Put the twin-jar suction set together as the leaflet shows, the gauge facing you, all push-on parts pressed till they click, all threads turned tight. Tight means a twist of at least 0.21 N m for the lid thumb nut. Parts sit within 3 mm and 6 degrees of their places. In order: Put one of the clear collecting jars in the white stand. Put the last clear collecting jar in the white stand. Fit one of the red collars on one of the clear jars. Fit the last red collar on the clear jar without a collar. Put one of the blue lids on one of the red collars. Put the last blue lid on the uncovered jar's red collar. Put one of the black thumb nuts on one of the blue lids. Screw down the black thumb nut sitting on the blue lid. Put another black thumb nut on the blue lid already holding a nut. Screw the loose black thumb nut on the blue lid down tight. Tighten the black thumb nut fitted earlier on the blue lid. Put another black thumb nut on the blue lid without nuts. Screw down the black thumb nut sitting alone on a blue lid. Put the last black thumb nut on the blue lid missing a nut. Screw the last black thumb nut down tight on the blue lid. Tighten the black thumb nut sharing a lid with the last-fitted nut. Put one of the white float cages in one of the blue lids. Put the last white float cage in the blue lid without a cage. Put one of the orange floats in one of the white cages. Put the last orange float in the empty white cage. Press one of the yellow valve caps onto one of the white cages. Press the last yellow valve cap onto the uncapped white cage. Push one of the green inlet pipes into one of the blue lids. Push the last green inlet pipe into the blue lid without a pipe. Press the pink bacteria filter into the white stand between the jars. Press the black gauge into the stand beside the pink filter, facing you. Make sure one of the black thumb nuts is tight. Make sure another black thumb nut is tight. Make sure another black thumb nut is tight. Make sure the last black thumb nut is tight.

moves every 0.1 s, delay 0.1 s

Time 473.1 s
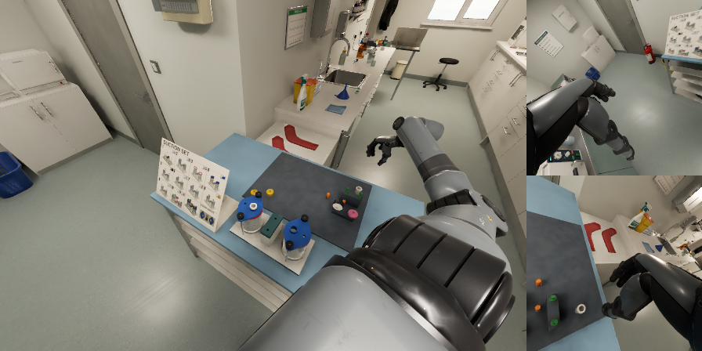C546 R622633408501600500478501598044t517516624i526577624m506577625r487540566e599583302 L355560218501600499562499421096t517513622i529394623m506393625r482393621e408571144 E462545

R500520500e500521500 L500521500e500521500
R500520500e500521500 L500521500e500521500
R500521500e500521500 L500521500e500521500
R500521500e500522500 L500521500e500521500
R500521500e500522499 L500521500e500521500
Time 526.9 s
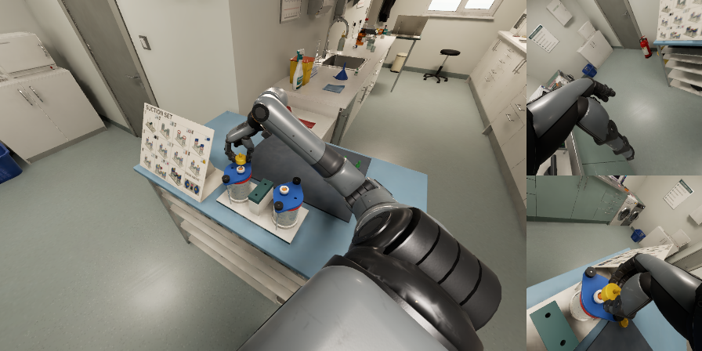C546 R480606375500600500401500513028t516522623i525568625m506566625r486543556e566596323 L355559218501600499562499421096t517513622i529394623m506393625r482393621e407570145 E462545

hold
hold
hold
R500502500
R500505500
R499506500
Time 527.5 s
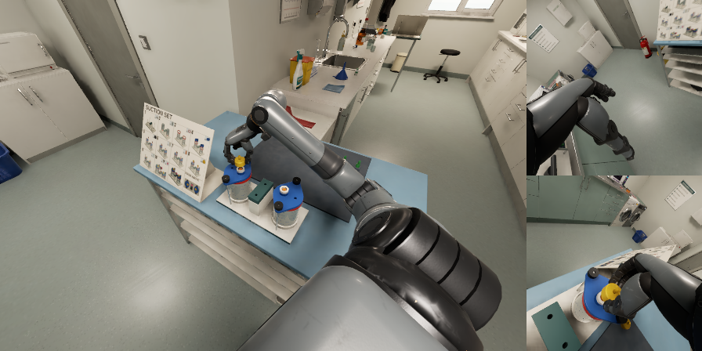C546 R479608374500600500401500513028t516522623i525568625m506566625r486543556e565597323 L355559218501600499562499421096t517513622i529394623m506393625r482393621e407570144 E462545

R499505500500500501500
R500505500
R501505500
R500505500
R500506500
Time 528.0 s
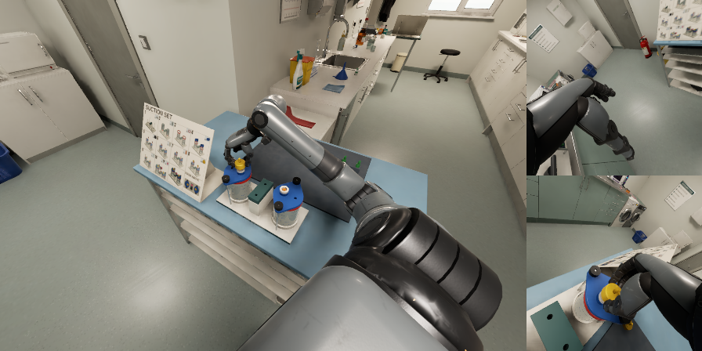C546 R479611374499600500401499513028t516522623i525568625m506566625r486543556e566598321 L355559218501600499562499421096t517513622i529394623m506393625r482393621e407570144 E462545

R500506500
R500505499
R500505499
R500505500
R500505500t504526493i499487496
